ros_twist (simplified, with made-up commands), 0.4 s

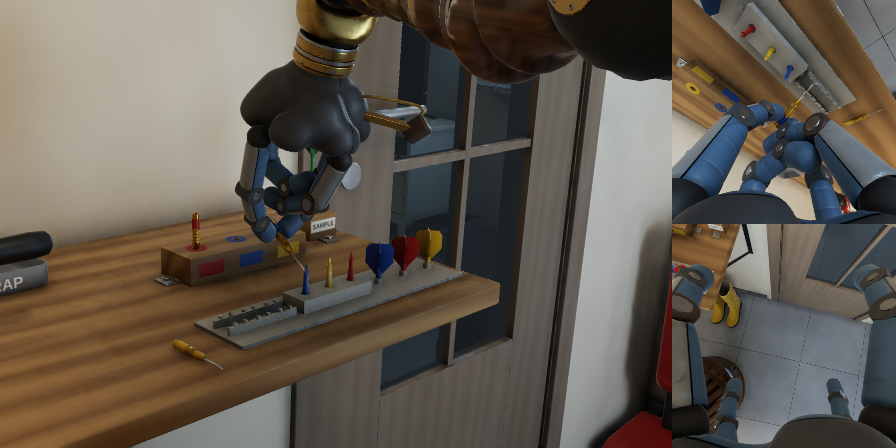R 590 -310 250, 56 31 -77, -5 -91 -41, 195, tips 0 -110 179, 109 0 179, 0 109 179, -109 0 179. L 580 241 100, 29 12 -95, -89 -33 -31, 0, tips 0 -20 148, 14 0 180, 0 24 106, -13 0 179. Base. Camera -262 566 363, 87 -41 -28, -41 -91 4

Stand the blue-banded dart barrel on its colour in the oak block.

right_twist: {linear: {x: 0.001, y: 0.000, z: -0.001}, angular: {x: 0.00, y: 0.00, z: 0.00}}
right_gripper: {position: 0.195}
right_thumb: {thumb_x: 0.000, thumb_y: 0.000, thumb_z: 0.000}
right_index: {index_x: 0.000, index_y: 0.000, index_z: 0.000}
right_middle: {middle_x: 0.000, middle_y: 0.000, middle_z: 0.000}
right_ring: {ring_x: 0.000, ring_y: 0.000, ring_z: 0.000}
left_twist: {linear: {x: 0.187, y: -0.036, z: 0.018}, angular: {x: 0.30, y: -0.76, z: -0.03}}
left_gripper: {position: 0.000}
left_thumb: {thumb_x: 0.000, thumb_y: 0.000, thumb_z: 0.000}
left_index: {index_x: 0.000, index_y: 0.000, index_z: 0.000}
left_middle: {middle_x: 0.000, middle_y: 0.000, middle_z: 0.000}
left_ring: {ring_x: 0.000, ring_y: 0.000, ring_z: 0.000}
cmd_vel: {linear: {x: 0.000, y: 0.000}, angular: {z: 0.000}}
